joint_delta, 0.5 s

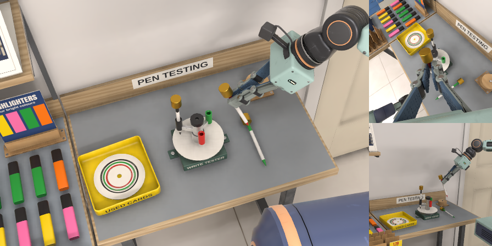R joints 71 66 96 113 -41 51 -39, 503 87 231, 20 62 -76, 95 -32 -1, 7. Torso joints 310. Base. Camera -150 302 1159, 55 -8 -83, -23 -97 -6

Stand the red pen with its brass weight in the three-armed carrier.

R452588506461507530410493
